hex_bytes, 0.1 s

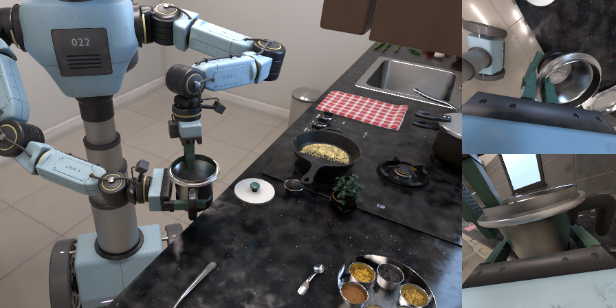R -52 578 738, 100 -1 6, 6 1 -100, 104. L -83 534 784, 4 99 -12, 26 -13 -96, 12. Camera 1539, 2 54 84, 100 -4 0

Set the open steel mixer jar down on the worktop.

800800800800800800000800800800800800800FCB
